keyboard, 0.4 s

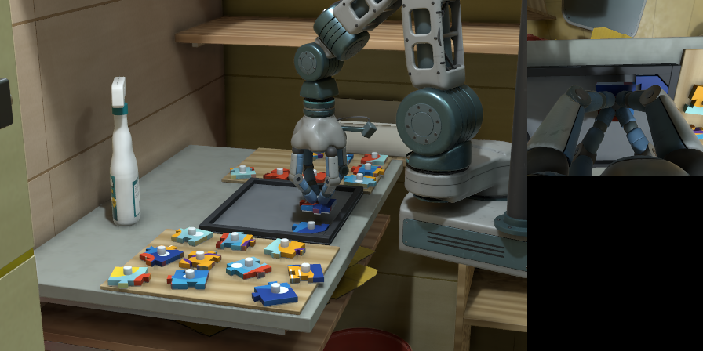R 99 547 1610, 0 100 0, -90 1 -44, 9, tips 0 -14 157, 14 0 157, 0 14 157, -14 0 157. Base. Camera 614, 0 30 95, 100 2 0

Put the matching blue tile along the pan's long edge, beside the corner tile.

> d1 f2 s4 x9
